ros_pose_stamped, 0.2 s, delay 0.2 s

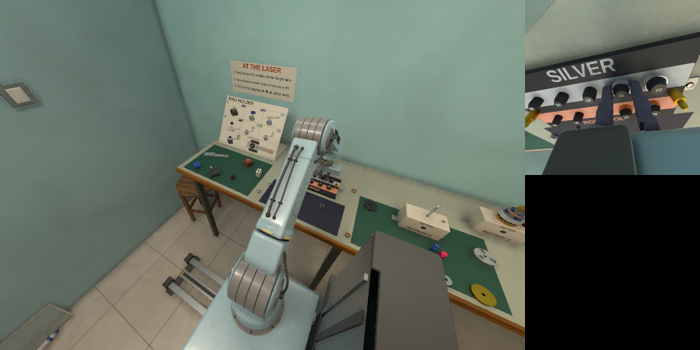R 36 -611 26, 0 1 -100, -100 0 0, 23. Base. Camera -20 112 648, 36 -64 -68, -87 -49 0
pose: {position: {x: 0.0359, y: -0.6109, z: 0.0263}, orientation: {x: -0.706, y: 0.708, z: 0.002, w: 0.004}}
gripper: {position: 0.0230}
base: {forward: 0.0000, left: 0.0000, turn_left: 0.000}

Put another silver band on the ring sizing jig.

pose: {position: {x: 0.0370, y: -0.6118, z: 0.0267}, orientation: {x: -0.707, y: 0.707, z: 0.003, w: 0.004}}
gripper: {position: 0.0380}
base: {forward: -0.0002, left: 0.0000, turn_left: 0.000}
